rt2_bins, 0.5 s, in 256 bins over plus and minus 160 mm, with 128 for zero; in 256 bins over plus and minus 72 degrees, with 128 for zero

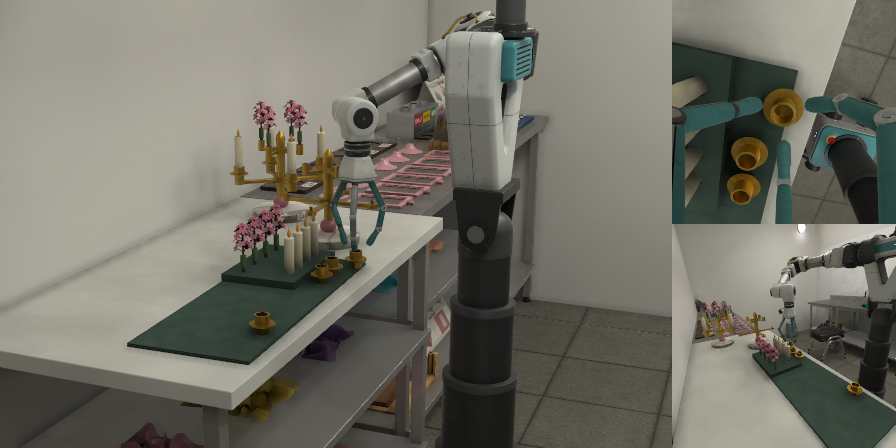R 383 -318 67, 0 0 -100, -97 26 0, 50, tips 0 -32 199, 27 15 199, -27 16 199. Base. Camera -466 1800 728, 38 -89 -26, -92 -39 0

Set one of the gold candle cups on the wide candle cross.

0 129 128 111 128 128 128 208 128 134 128 123 125 128 133 125 128 128 128 128
